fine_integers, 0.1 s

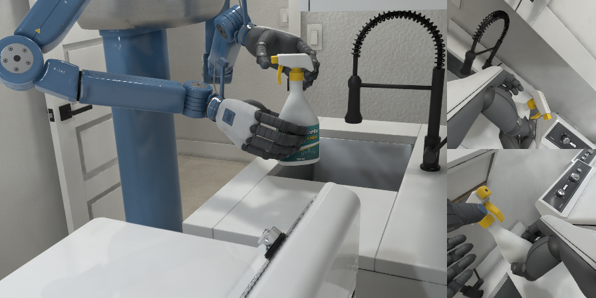R 532 -305 182, 82 47 -32, 50 -87 -1, 50, tips 21 29 176, 29 100 178, 5 101 178, -18 101 173, -39 97 155. L 496 -258 325, 41 -84 -34, -85 -49 20, 92, tips 22 -10 177, 30 -124 178, 6 -123 178, -18 -124 173, -39 -124 155. Camera 892 -1422 537, -42 85 -32, 90 43 -5
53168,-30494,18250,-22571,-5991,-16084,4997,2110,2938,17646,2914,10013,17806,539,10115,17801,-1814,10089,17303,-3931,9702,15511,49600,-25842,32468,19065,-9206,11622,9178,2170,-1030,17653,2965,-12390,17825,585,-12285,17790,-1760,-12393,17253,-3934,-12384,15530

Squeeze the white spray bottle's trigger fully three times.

53231,-30509,18374,-22562,-5994,-16083,3497,2390,6026,16872,2892,8297,17403,592,9232,17566,-1764,9631,17203,-3920,9677,15508,50858,-28770,31355,19108,-9284,11586,8701,2164,-1232,17653,2967,-12151,17825,583,-12063,17789,-1761,-12119,17253,-3943,-12384,15524
